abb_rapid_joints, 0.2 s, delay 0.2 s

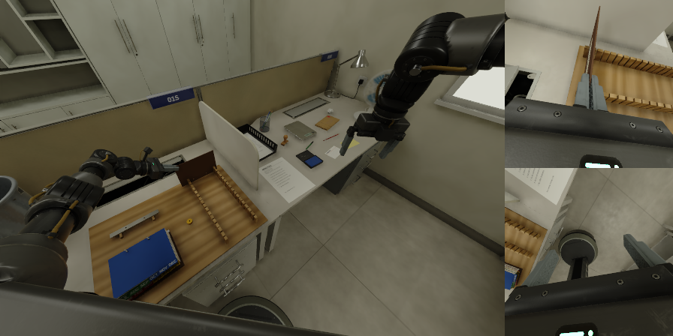R joints 125 28 -126 90 -72 31 147, 570 -286 427, 0 0 -100, 0 -100 0, 110. L joints 51 42 -30 26 -67 19 6, 664 463 164, 59 -60 -53, -71 -70 0, 3. Torso joints 830. Base. Camera 131 9 776, 68 8 -72, 12 -99 0
T_ROB_R: MoveAbsJ [125.2,28.0,-126.2,90.3,-72.0,30.5,147.3], vmax, fine, tool0;
T_ROB_R: g_MoveTo 110.0;
T_ROB_L: MoveAbsJ [51.4,41.9,-29.8,26.0,-67.4,18.7,6.3], vmax, fine, tool0;
T_ROB_L: g_MoveTo 2.5;
Set_torso [829.9];
Set_base [0.0,0.0,0.0];

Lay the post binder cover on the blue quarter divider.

T_ROB_R: MoveAbsJ [125.1,28.0,-126.2,90.3,-71.9,30.4,147.3], vmax, fine, tool0;
T_ROB_L: MoveAbsJ [40.8,53.3,-19.0,47.3,-71.7,17.5,17.0], vmax, fine, tool0;
T_ROB_L: g_MoveTo 0.0;
Set_torso [831.0];
Set_base [0.0,0.1,0.0];
